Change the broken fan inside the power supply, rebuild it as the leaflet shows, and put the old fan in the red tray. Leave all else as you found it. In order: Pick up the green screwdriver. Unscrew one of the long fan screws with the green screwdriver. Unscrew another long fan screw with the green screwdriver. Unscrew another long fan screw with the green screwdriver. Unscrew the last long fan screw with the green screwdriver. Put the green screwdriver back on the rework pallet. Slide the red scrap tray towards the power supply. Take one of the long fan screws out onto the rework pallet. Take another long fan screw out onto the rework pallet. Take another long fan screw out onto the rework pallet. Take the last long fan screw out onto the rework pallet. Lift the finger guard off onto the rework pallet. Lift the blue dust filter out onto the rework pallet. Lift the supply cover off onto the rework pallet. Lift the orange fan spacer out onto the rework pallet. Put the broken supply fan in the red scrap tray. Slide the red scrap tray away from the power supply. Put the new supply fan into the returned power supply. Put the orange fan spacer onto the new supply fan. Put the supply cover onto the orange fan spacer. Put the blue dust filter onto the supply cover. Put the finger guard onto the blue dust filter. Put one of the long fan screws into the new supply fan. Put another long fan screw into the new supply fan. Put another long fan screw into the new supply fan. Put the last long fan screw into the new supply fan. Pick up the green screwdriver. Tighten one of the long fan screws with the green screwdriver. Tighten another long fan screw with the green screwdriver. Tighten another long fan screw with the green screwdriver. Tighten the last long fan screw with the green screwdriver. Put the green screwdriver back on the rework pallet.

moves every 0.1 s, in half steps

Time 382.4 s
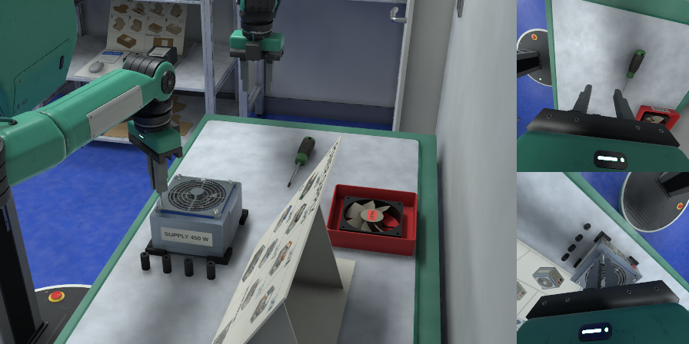C531 R455660507500600500439500579008e409602427 L501648593500600500598500478042e475591683

R497508501
R499510502
R499510502
R498510499
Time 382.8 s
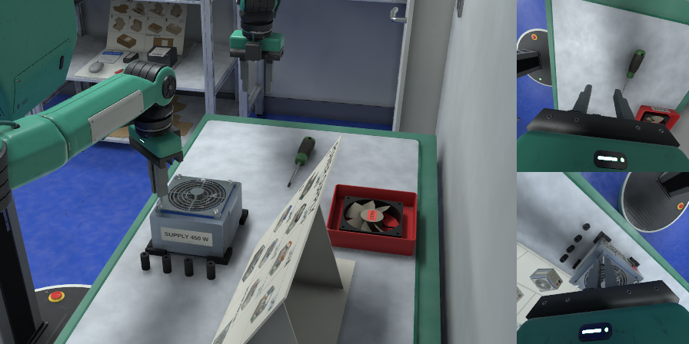C531 R455663508500600500439500579008e409603428 L501648592500600500598500478042e475591683

R498508499
R497508501
R497510501
R497510501
